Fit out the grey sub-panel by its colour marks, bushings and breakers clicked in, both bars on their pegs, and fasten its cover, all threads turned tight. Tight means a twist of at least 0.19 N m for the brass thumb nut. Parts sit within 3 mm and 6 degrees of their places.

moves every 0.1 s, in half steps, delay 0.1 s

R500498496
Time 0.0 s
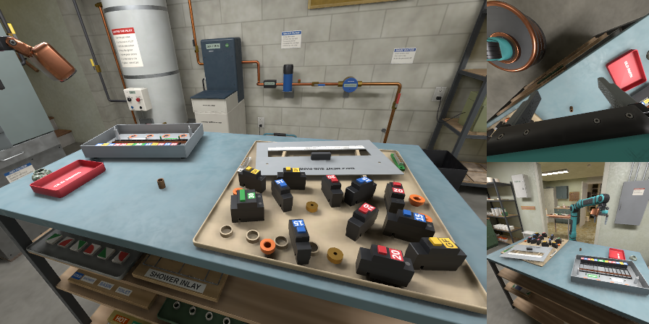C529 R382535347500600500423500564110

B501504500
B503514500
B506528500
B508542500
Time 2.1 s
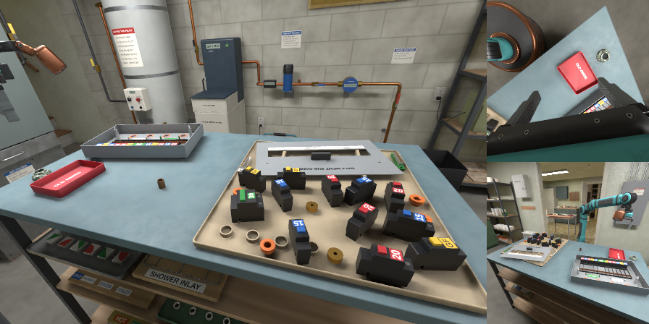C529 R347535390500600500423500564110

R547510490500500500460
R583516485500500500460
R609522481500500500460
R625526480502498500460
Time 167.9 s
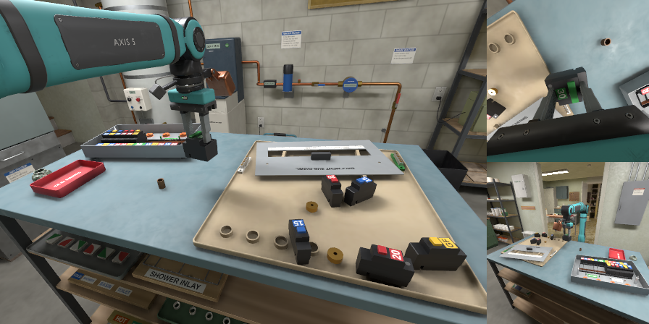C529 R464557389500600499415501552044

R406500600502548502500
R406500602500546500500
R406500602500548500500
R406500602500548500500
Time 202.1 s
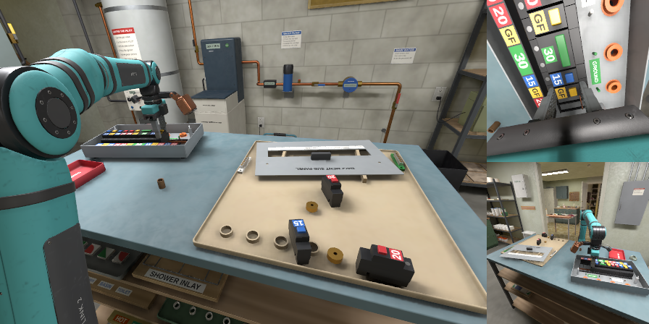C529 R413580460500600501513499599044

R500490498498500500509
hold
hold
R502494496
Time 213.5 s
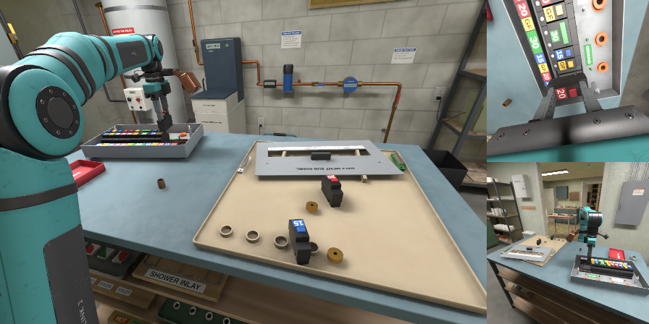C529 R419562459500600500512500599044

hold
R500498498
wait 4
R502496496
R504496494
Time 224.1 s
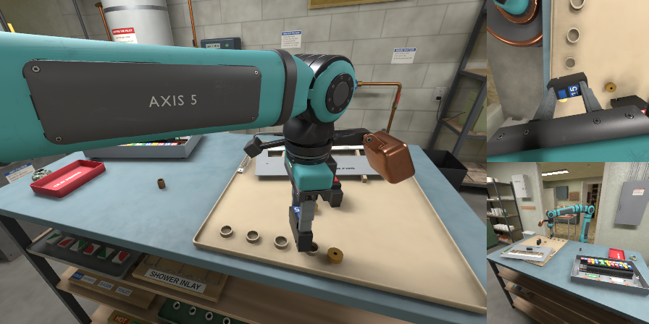C529 R521572326500600500498500600044

R464434547500460500500
R457450560500456500500
R449468568502454500500
R446482573502454500500
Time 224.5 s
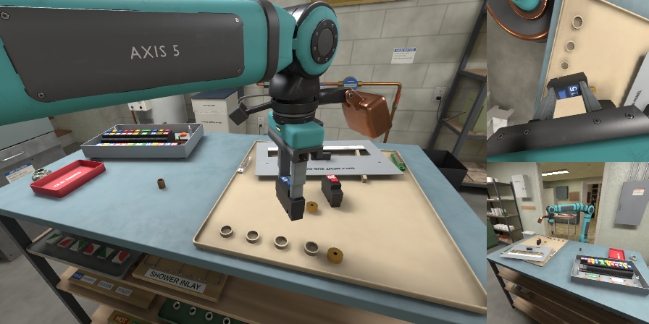C529 R516559334500600499475501597044

R444492573502454502500
R444496575500454502500
R446498575500454502500
R444498575502454500500
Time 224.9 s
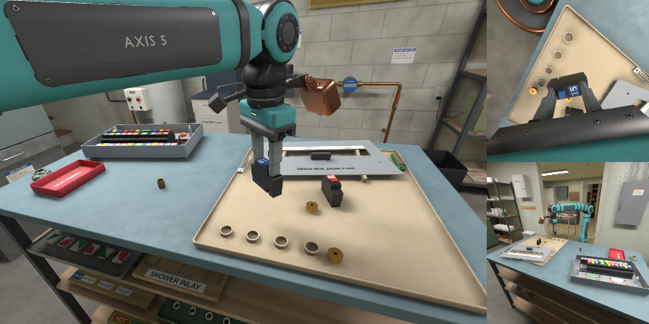C529 R506557347500600499449501586044

R444498575502452500500
R444498575502452500500
R446500575500454502500
R446500575500454502500
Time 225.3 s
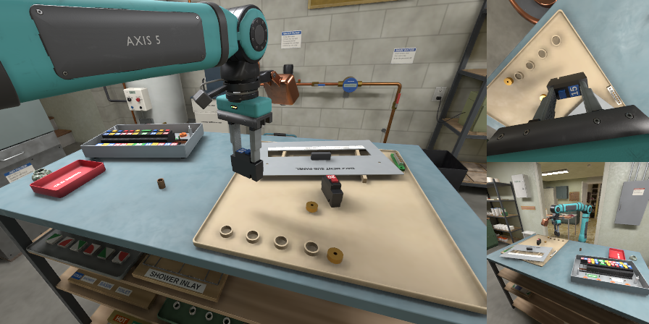C529 R496557360501600499426501567044

R446498575500454502500
R444498575502454502500
R444498575502454502500
R444500575502454502500
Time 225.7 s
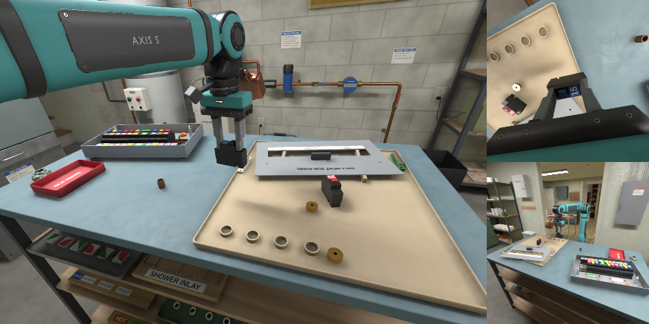C529 R487557374500600499410501543044

R446498575500454500500
R446498575500454500500
R446498575500452500500
R446498575502452502500
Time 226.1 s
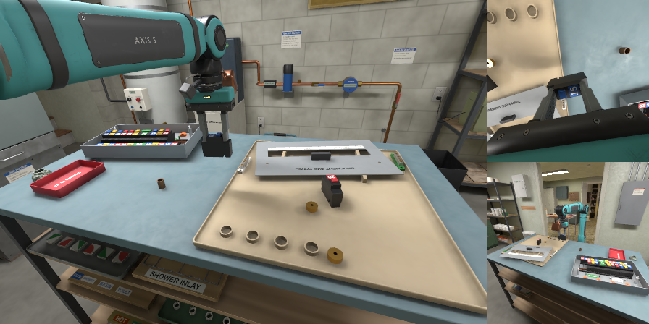C529 R477557387501600499401501515044

R446498573502454502500
R446498573502454502500
R446498573500454502500
R446498575500454502500
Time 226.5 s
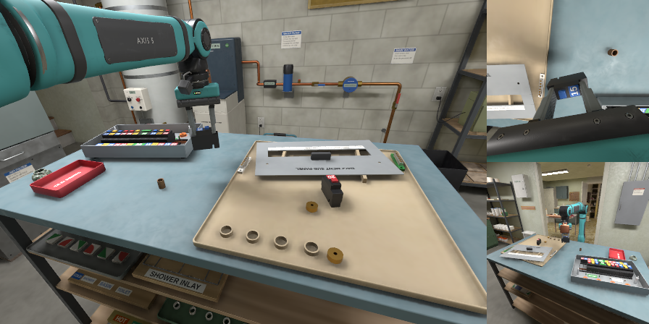C529 R467557401500600500401500486044

R446498575500454500500
R446498575502454500500
R446498573502454500500
R448496572500454502500
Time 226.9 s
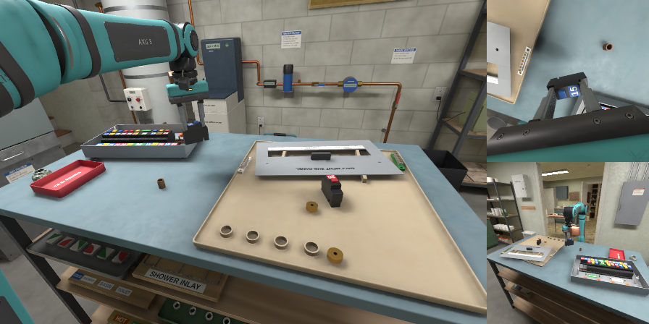C529 R457557415501600500409500458044

R448498572500454502500
R446498573500454502500
R445498571500454500500
R445496571500454500500
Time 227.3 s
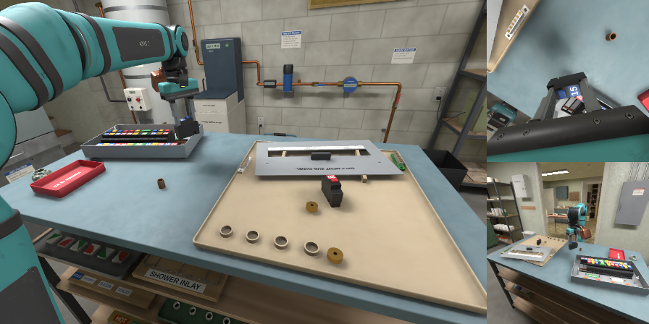C529 R448557428500600500425500434044

R448498572500454500500
R448498572500454502500
R448500572502452502500
R448504572502452502500
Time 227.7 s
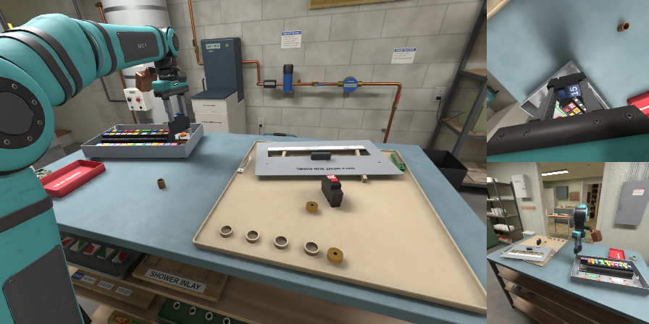C529 R438558441500600499447500415044

R447510570500454500500
R451516566500456500500
R462522551500462500500
R474524530500472500500
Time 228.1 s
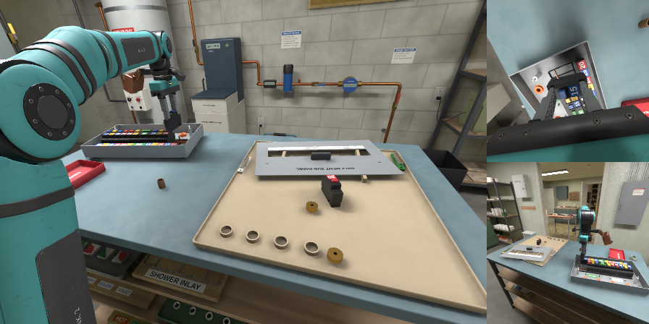C529 R428560455500600499474500403044

R489516513500484500500
hold
hold
hold
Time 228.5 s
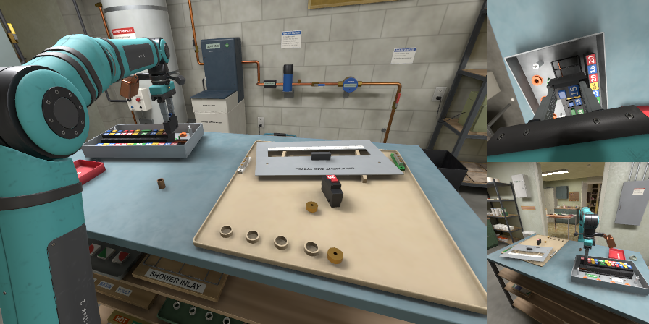C529 R425563459500600499487499401044

hold
hold
R502496496
R502496494
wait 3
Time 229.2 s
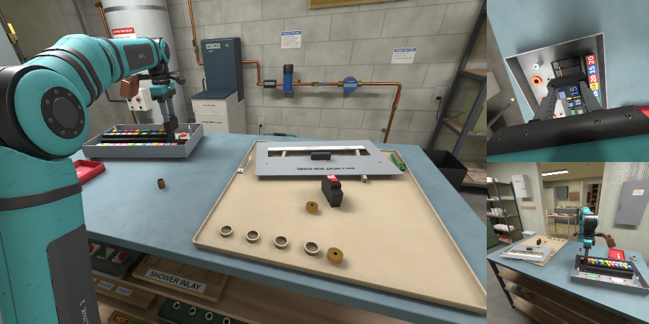C529 R425563459500600499487499401044

R500508498
R502524498
R502550498
R502564496
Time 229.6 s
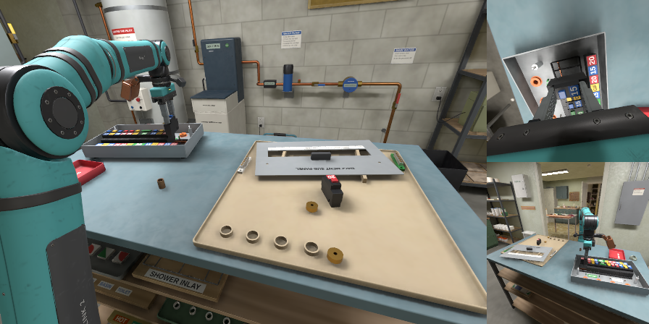C529 R425566459500600499487500401044

R500560496
R498546496
R498532496
R500528498
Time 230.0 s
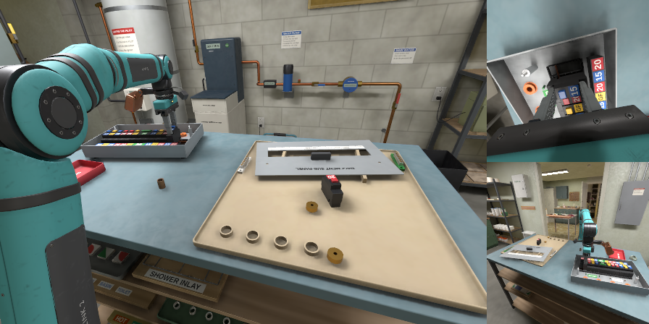C529 R425577459500600499487499401044

R500530498
R500532498
R500538498
R500546498
